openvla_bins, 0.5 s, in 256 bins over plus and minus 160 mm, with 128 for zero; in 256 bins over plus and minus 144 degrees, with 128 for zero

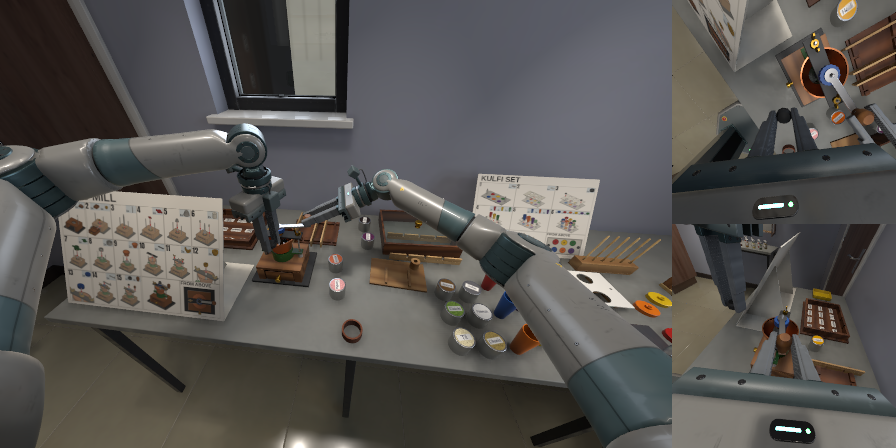R -89 -15 697, -89 36 27, -1 -61 80, 27. L -174 51 599, 0 79 61, 45 -55 70, 27. Base. Camera 638, 0 -79 -62

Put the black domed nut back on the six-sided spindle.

128 128 128 128 128 128 0 122 86 185 128 104 109 1 128 128 128
